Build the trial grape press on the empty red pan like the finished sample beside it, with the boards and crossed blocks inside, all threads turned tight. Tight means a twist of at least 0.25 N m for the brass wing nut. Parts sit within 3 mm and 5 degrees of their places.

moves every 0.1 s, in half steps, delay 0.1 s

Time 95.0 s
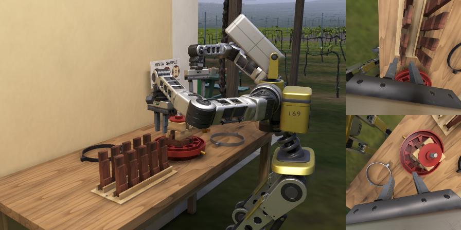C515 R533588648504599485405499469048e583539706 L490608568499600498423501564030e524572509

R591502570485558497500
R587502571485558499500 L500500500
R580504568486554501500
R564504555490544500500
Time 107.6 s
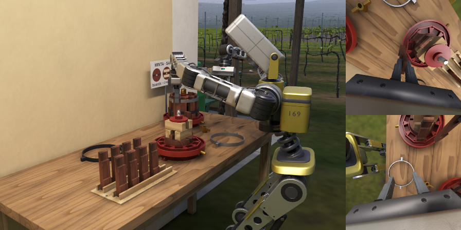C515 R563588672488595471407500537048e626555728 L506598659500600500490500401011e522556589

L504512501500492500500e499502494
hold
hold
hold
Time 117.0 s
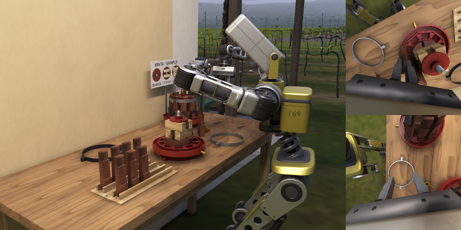C515 R563588672488595471407500537048e627554728 L532603636500600500405500470011e514553566

L476508492
L487510496
L496516499
L498524498
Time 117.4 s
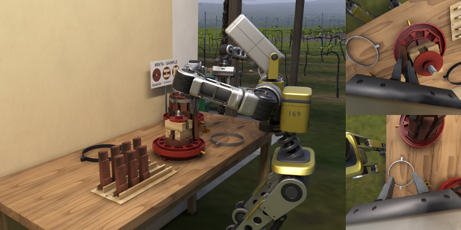C515 R563588672488595471407500537048e627554728 L526606634500600500405501470011e513555563

L500528498
L500526500
L498514500
hold
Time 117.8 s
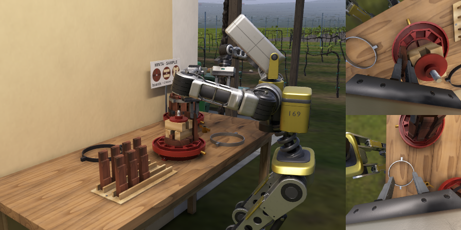C515 R563588672488595471407500537048e627554728 L526611634500600500405500470011e512558563

hold
L500502500500500500512
hold
hold
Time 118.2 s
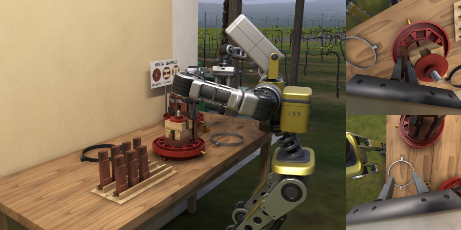C515 R563588672488595471407500537048e627554728 L525611634501600500405501470013e512558563

hold
L500488500
L500468500
L498450498500502502500
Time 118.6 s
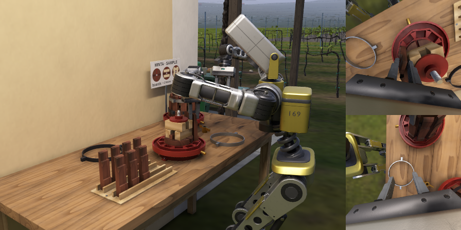C515 R563588672488595471407500537048e627554728 L525611634501600500405501470023e512558563

L493438493500506500500
L477444474500514500500
L451462446500522500500
L431476428498530500500
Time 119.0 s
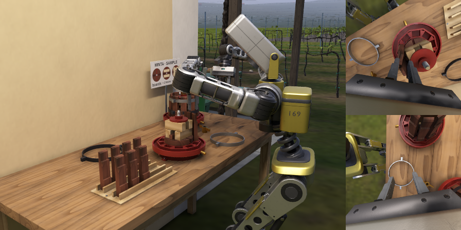C515 R563588672488595471407500537048e627554728 L523599632500600500403500475023e513553560

L421484420498532500500
L420490416500534500507
L420496414500534500500e506514426
L418502416500534502500
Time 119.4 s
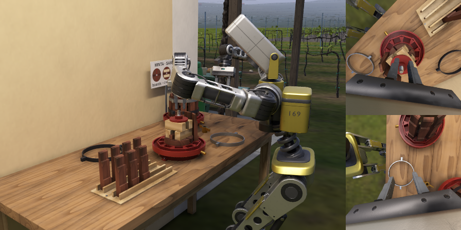C515 R563588672488595471407500537048e627554728 L507595614500600500400500498030e512556544

L421508418500536502500
L420516416498536500500
L421522418498534500500
L423528419498534500500
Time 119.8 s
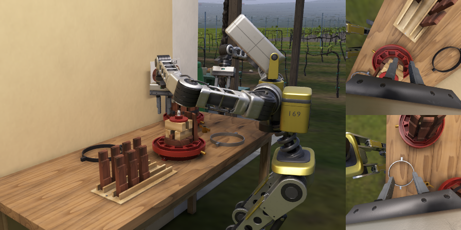C515 R563588672488595471407500537048e627554728 L489597596500600500403500524030e514560531

L423530417500536502500
L426530421500534502500
L431530430498530500500
L447534447498526500500
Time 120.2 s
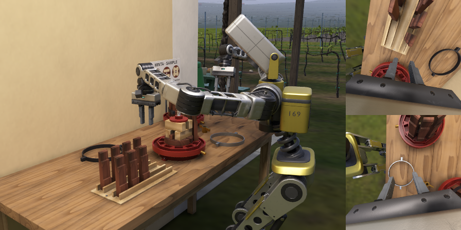C515 R563588672488595471407500537048e627554728 L472603578500600501412500548030e516565523

L467536468500518502500
L484530483500508502500
hold
hold
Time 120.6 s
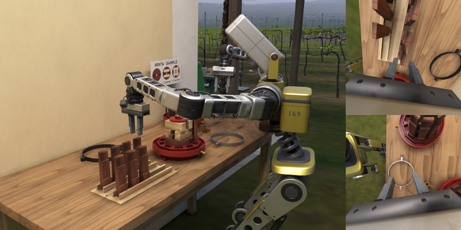C515 R563588672488595471407500537048e627554728 L464610569500600500420500559030e517569521

hold
hold
hold
L500508502
L503516504e498500500
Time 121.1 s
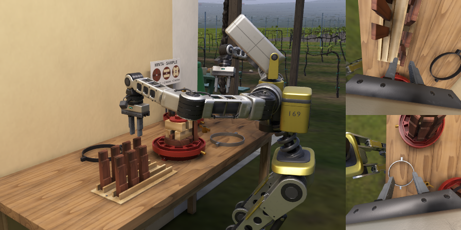C515 R563588672488595471407500537048e627554728 L464610569500600500420500559030e517569521

L503524504e500502498
L502526502
L502530500
L500530500
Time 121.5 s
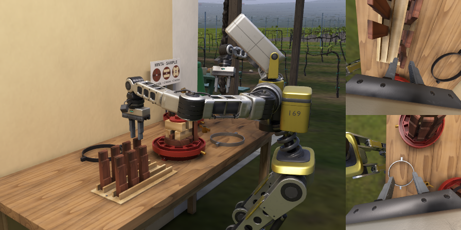C515 R563588672488595471407500537048e627554728 L465615570500600500420500559030e517570521

L500520500
L500508500500500500470
hold
L500502500
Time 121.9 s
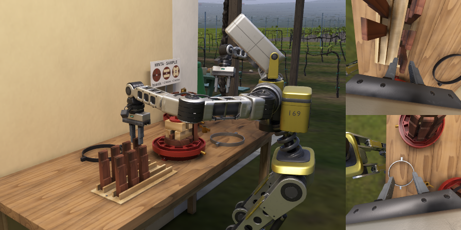C515 R563588672488595471407500537048e627554728 L465619570500600500420500559018e517571520

hold
L500498500
L500480500
L500458502500498500500
L502442508500488500500
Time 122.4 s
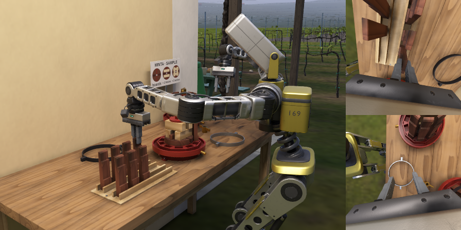C515 R563588672488595471407500537048e627554728 L465618570500600500420500559011e517571520

L502442520500474500500
L507456546500454500500
L509470569500434500500
L512480585500422500500
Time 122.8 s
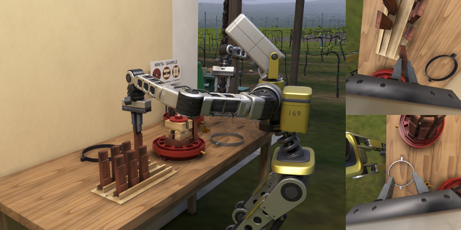C515 R563588672488595471407500537048e627554728 L466607575500600500409500542011e515566525

L514484591500418500500
L514486591500416500500e487480568
L514486593500416500500e491478571
L514484593502416500500
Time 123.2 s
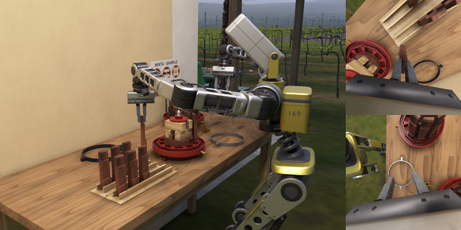C515 R563588672488595471407500537048e627554728 L468603594500600500402500483011e512563539

L514484593502416500500
L514486591500416500500
L516488591500416500500
L519490590500414500500
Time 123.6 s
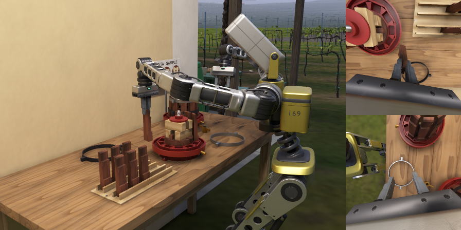C515 R563588672488595471407500537048e627554728 L471599615501600500431500427011e511559556

L523492589500414500500
L531498588500416500500
L536504583500420502500
L538508570500428502500
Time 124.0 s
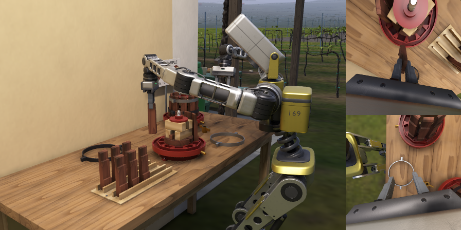C515 R563588672488595471407500537048e627554728 L477598634501600500488500401011e515558575

L538508558500434500500
L536510548500444498500
L532512541502452500500
L526510530502462500500
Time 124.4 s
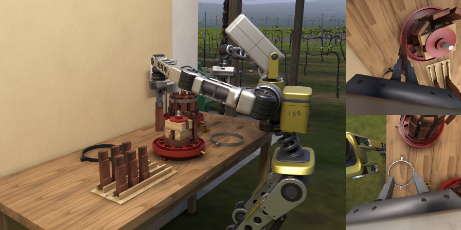C515 R563588672488595471407500537048e627554728 L485600648500600500537500407011e519558586

L520508519500474500500
L512504512500484500500
L507502507500492500500
L502500502500496500500
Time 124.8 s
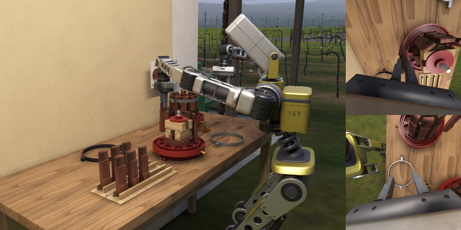C515 R563588672488595471407500537048e627554728 L489602653500600500556500417011e520559588

hold
hold
hold
hold
L513506481
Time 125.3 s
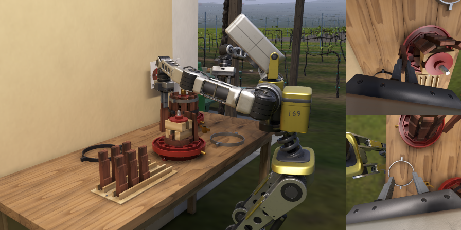C515 R563588672488595471407500537048e627554728 L490602653500600500558500418011e520559589

L526512464
L527512458
L524510465500500498500
L516510479
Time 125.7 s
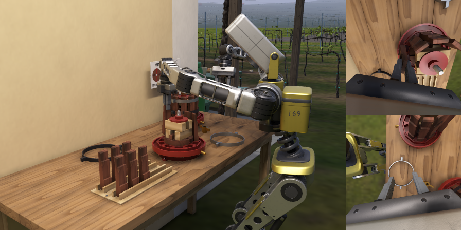C515 R563588672488595471407500537048e627554728 L494604647499600500558501418011e516559579

L508510490
L504516497
L502524500
L500528498
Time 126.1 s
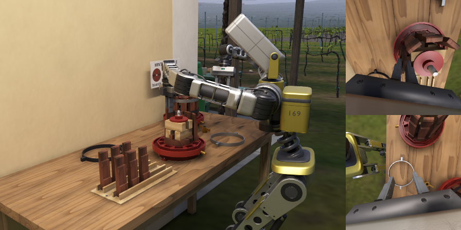C515 R563588672488595471407500537048e627554728 L496607644500600500558500418011e514560574

L500526498
L500514500
hold
L500502500
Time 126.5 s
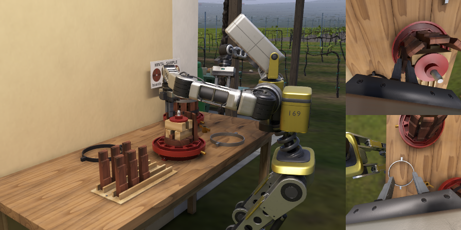C515 R563588672488595471407500537048e627554728 L496611644500600500558500419011e513562574

hold
L500502500500500500512
hold
L500502500
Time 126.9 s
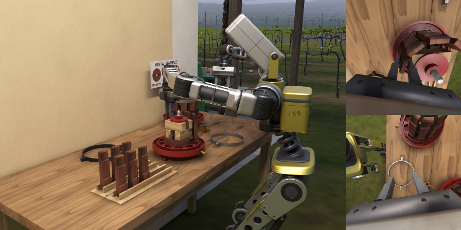C515 R563588672488595471407500537048e627554728 L496612644500600500558500419023e513562574

hold
L500496500
L500476500
L500454498500502500500
L498442488500512500500
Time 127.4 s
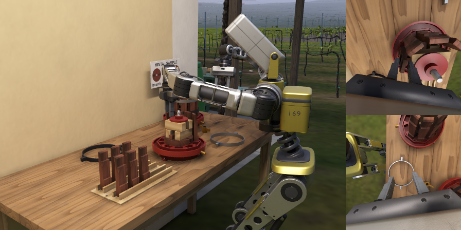C515 R563588672488595471407500537048e627554728 L496610644500600500558500419023e513561574

L494444471500528500500
L484464440500552500500
L477490413500572500500
L474504395500584500500
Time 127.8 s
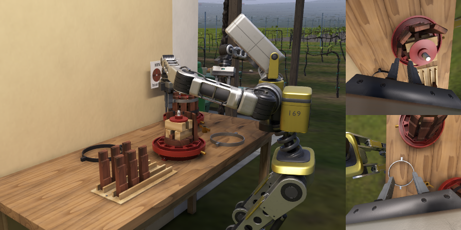C515 R563588672488595471407500537048e627554728 L495599637500600500538500408023e513557568

L473508391500588500507
L473510391498588500500
L473510391498590500500
L473510391500590500500
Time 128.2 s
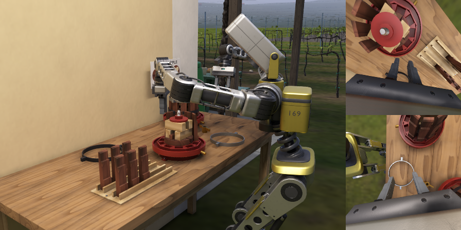C515 R563588672488595471407500537048e627554728 L489600613500600500475500403023e511560546

L473508391500590500500
L475508391498590500500
L475508393498590500500e528508425
L473510393498590500500
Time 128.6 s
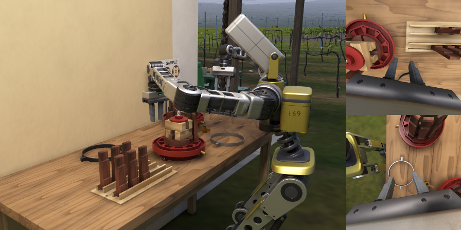C515 R563588672488595471407500537048e627554728 L483602589500600500420500440030e515565527

L471508392500590500500
L473510391500590500500
L473510393498588500500
L475510401498582500500
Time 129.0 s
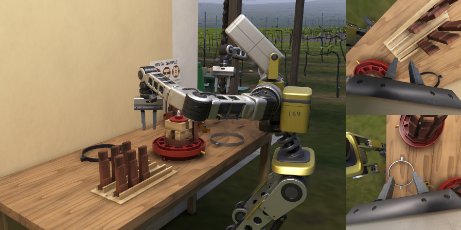C515 R563588672488595471407500537048e627554728 L477604565500600501400500504030e522568512

L479514412498574500500
L484524438500554500500
L491530463500534500500
L497520482498516500500
